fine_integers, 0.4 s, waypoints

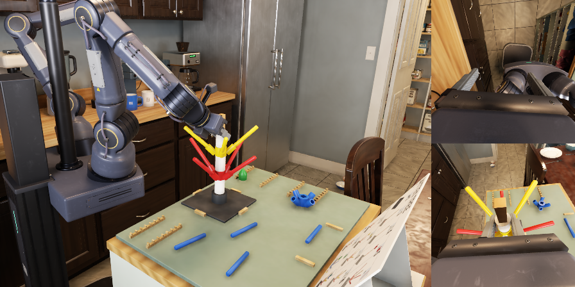R 295 -427 248, 78 12 -61, 16 -99 0, 31. L 250 251 407, 0 0 -100, 0 -100 0, 110. Base. Camera -404 -1168 580, 64 70 -33, 74 -67 2
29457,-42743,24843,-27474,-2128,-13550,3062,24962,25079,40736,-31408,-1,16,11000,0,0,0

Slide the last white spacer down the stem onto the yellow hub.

29407,-42723,24843,-27490,-2077,-13566,4623,24975,25081,40734,-31403,-1,25,11000,-11,0,0
